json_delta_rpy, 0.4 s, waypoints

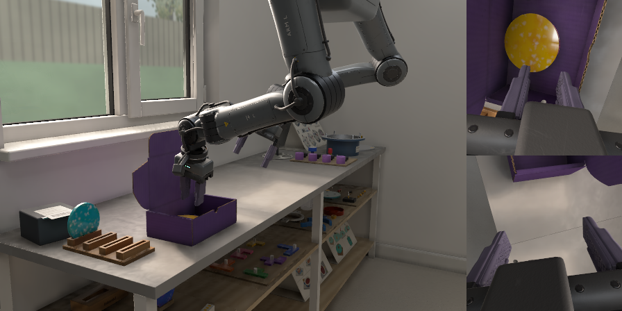R 292 -211 187, 33 30 -89, 94 -1 34, 94. L 340 46 110, 23 -25 -94, -97 2 -24, 36. Base. Camera -339 1051 430, 47 -86 -17, -88 -48 0

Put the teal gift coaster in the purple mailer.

{"right": {"position": {"x": 0.3, "y": 0.4, "z": -0.1}}, "left": {"position": {"x": 17.7, "y": 139.7, "z": 33.7}, "rotation": {"roll": 10.5, "pitch": 5.5, "yaw": 2.3}}, "base": {"forward": 0.1, "left": -0.1, "turn_left": 0.0}}
